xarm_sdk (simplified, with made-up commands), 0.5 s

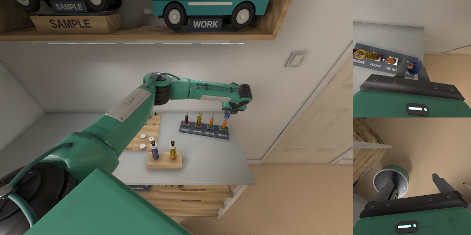R 413 -429 145, 0 0 -100, 0 -100 0, 110. L 801 90 166, 46 19 -87, 40 -92 1, 28. Base. Head 31 41. Camera 127 41 657, 64 38 -66, 51 -86 0
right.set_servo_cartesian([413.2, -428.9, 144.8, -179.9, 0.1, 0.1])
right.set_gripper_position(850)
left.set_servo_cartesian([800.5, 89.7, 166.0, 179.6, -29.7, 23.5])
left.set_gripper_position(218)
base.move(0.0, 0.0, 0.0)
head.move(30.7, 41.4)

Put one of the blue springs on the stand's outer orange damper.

right.set_servo_cartesian([413.3, -428.7, 144.8, -179.9, 0.1, 0.1])
left.set_servo_cartesian([800.0, 89.2, 115.0, 179.6, -29.8, 23.5])
left.set_gripper_position(0)
base.move(0.0, -0.1, 0.0)
head.move(30.5, 41.4)
